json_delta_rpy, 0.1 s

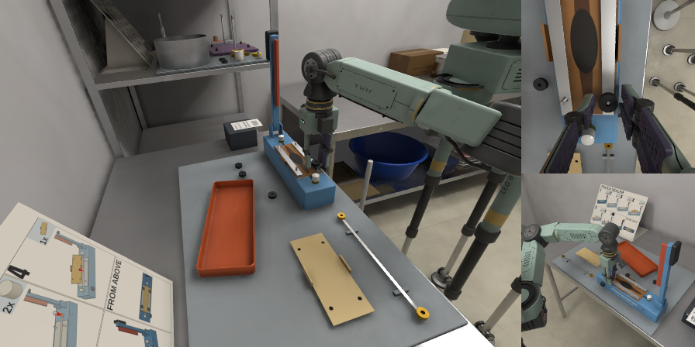R 605 53 906, 0 0 -100, -96 -26 0, 34. Base. Camera 749 674 1281, 2 -84 -55, -100 2 -6

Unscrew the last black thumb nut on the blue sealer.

{"arm": {"rotation": {"roll": 0.0, "pitch": 0.0, "yaw": -11.5}}}
